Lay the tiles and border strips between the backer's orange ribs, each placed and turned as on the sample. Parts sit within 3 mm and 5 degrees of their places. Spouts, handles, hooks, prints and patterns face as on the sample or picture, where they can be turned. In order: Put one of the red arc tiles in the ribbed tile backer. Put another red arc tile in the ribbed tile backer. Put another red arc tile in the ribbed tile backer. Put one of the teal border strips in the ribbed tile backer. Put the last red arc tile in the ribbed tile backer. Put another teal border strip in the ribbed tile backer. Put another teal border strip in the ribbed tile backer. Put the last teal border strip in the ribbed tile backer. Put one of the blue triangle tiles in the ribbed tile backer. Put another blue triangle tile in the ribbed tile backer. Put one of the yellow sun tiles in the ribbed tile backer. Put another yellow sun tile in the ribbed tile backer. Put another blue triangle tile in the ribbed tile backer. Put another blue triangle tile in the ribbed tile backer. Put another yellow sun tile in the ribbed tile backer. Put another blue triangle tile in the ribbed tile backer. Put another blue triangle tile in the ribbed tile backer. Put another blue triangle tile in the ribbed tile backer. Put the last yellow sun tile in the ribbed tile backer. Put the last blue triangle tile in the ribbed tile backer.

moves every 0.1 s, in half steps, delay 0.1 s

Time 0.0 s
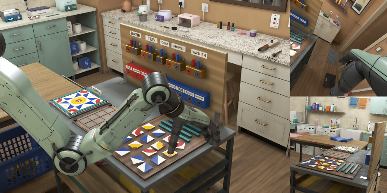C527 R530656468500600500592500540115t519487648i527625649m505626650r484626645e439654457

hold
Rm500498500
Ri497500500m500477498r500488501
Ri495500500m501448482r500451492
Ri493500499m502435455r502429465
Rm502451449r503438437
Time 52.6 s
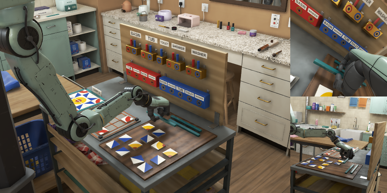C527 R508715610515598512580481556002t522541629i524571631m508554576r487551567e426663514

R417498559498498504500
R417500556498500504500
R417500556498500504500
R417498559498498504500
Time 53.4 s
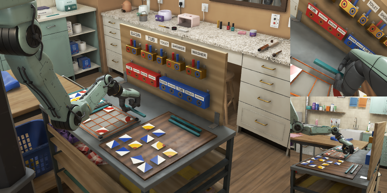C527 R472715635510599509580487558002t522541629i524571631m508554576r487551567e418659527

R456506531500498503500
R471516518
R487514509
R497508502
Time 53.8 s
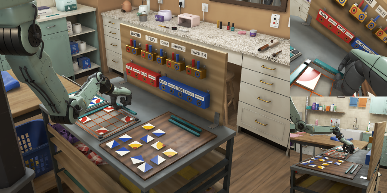C527 R461717642509599508580488559002t522541629i524571631m508554576r487551567e416657533

R500504500
hold
hold
hold
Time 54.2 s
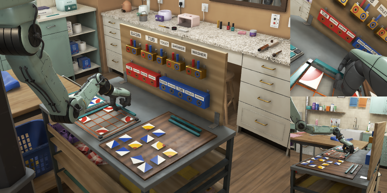C527 R461718643508599508580489559002t522541629i524571631m508554576r487551567e416657533

hold
R502516499498502501500
R502528499
R502522499500502500500
R501508502
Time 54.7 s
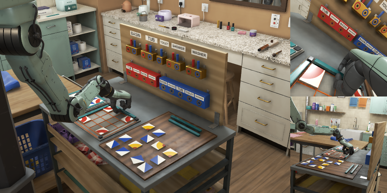C527 R461722642508599507581490558002t522541629i524571631m508554576r487551567e416656534

hold
hold
Rt501508496i501492496
R500498500t500503499i500497499
R500494500t500499500i500501500
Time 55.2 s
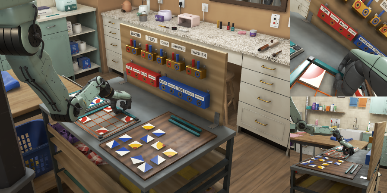C527 R461722643508599507581489558003t522541629i524571631m508554576r487551567e416656534

R500490500
R500486500t500499500i500501500
R503482498t500498500i500502500
R517478490t500496500i499504500m500499505r500498504
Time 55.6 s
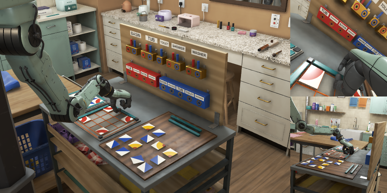C527 R461720643508599508581489558004t522540629i524572631m508554576r487551567e416656534

R534478479t500497500m500498508r500497507
R558482464502500499500m500498509r500498509
R578486455503500498500m500500507r500499507
R589492449502502496500m500501506r500500505
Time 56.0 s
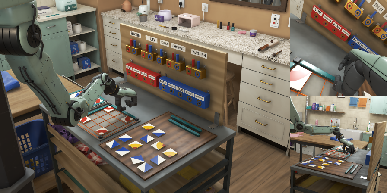C527 R471716637509599508581488558008t522537629i523576631m508551584r487549575e418658530

R593498444502502496500r500500503
R594500446502500496500r500500502
R594502443502500496500
R596498445502502496500t500501500r500500501
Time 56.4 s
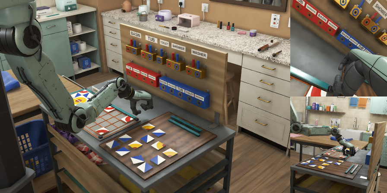C527 R491715625511599510580485558009t522536629i523576631m508553589r487548579e423660523

R596500445502502496500
R594500446502502496500
R593502444502502496500
R593500444504500495500
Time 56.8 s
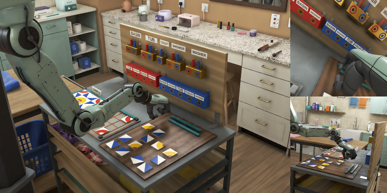C527 R513715613513598512581482556008t522537629i523576631m508553589r487549580e429661518

R592500447504500495500
R583504451
R570510458500502497500
R550518470500502497500
